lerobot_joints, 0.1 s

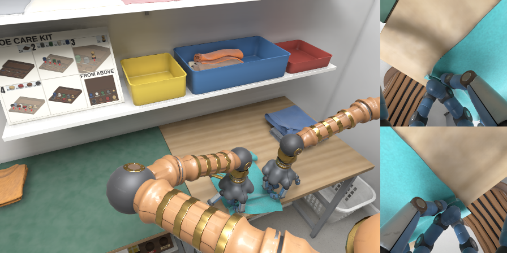R joints 31 85 -115 112 74 -66 -93, 563 -41 28, 2 5 -100, -100 2 -2, 1, tips 0 -4 175, 139 0 161, 0 16 178, 22 0 137. L joints 43 86 -116 116 73 -65 -104, 564 138 28, 1 -6 -100, 100 -2 2, 3, tips 0 5 176, 140 0 161, 0 -17 178, 23 0 138. Torso joints 347. Base. Camera 85 512 920, 72 -27 -64, -35 -94 1
{"right_j1.pos": 30.6, "right_j2.pos": 85.3, "right_j3.pos": -114.9, "right_j4.pos": 112.3, "right_j5.pos": 74.1, "right_j6.pos": -65.8, "right_j7.pos": -92.7, "right_grip.pos": 0, "right_thumb_x.pos": 0.0, "right_thumb_y.pos": -4.3, "right_thumb_z.pos": 174.8, "right_index_x.pos": 138.6, "right_index_y.pos": -0.2, "right_index_z.pos": 161.3, "right_middle_x.pos": 0.0, "right_middle_y.pos": 16.1, "right_middle_z.pos": 177.7, "right_ring_x.pos": 22.2, "right_ring_y.pos": -0.2, "right_ring_z.pos": 137.3, "left_j1.pos": 42.7, "left_j2.pos": 85.9, "left_j3.pos": -116.2, "left_j4.pos": 116.0, "left_j5.pos": 73.5, "left_j6.pos": -65.4, "left_j7.pos": -103.8, "left_grip.pos": 1, "left_thumb_x.pos": 0.0, "left_thumb_y.pos": 5.3, "left_thumb_z.pos": 175.6, "left_index_x.pos": 139.7, "left_index_y.pos": 0.0, "left_index_z.pos": 161.0, "left_middle_x.pos": 0.0, "left_middle_y.pos": -17.1, "left_middle_z.pos": 178.0, "left_ring_x.pos": 22.8, "left_ring_y.pos": 0.1, "left_ring_z.pos": 137.5, "t1.pos": 346.9, "forward.pos": 0.0, "left.pos": 0.0, "turn_left.pos": 0.0}

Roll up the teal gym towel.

{"right_j1.pos": 30.6, "right_j2.pos": 86.6, "right_j3.pos": -114.3, "right_j4.pos": 112.6, "right_j5.pos": 74.1, "right_j6.pos": -65.7, "right_j7.pos": -92.6, "right_grip.pos": 0, "right_thumb_x.pos": 0.0, "right_thumb_y.pos": 5.4, "right_thumb_z.pos": 168.5, "right_index_x.pos": 139.7, "right_index_y.pos": -0.2, "right_index_z.pos": 160.3, "right_middle_x.pos": 0.0, "right_middle_y.pos": 3.6, "right_middle_z.pos": 171.3, "right_ring_x.pos": 22.1, "right_ring_y.pos": -0.2, "right_ring_z.pos": 137.5, "left_j1.pos": 42.6, "left_j2.pos": 86.8, "left_j3.pos": -115.2, "left_j4.pos": 116.4, "left_j5.pos": 73.2, "left_j6.pos": -65.7, "left_j7.pos": -103.4, "left_grip.pos": 0, "left_thumb_x.pos": 0.0, "left_thumb_y.pos": -5.2, "left_thumb_z.pos": 169.1, "left_index_x.pos": 139.8, "left_index_y.pos": 0.0, "left_index_z.pos": 161.2, "left_middle_x.pos": 0.0, "left_middle_y.pos": -4.4, "left_middle_z.pos": 172.3, "left_ring_x.pos": 22.6, "left_ring_y.pos": 0.1, "left_ring_z.pos": 137.8, "t1.pos": 346.9, "forward.pos": 0.0, "left.pos": 0.1, "turn_left.pos": 0.0}
